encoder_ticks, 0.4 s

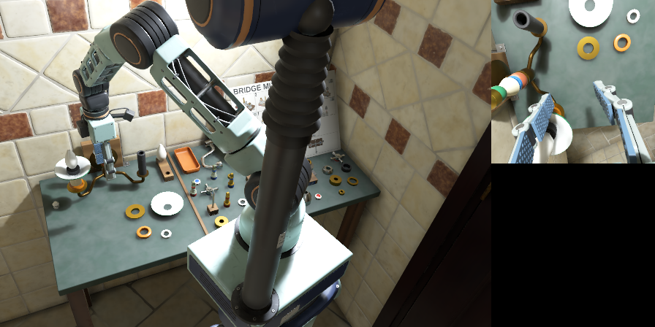R joints -28 47 -20 92 21 44 95, 557 131 180, 0 0 -100, -99 11 0, 67. Torso joints 423. Base. Camera -355 473 1049, 53 -52 -67, -64 -76 9
1731,2585,1824,3098,2286,2548,3131,67,423,0,0,2048

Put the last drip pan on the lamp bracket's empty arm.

1852,2608,1953,3238,2214,2358,2747,67,423,0,0,2048
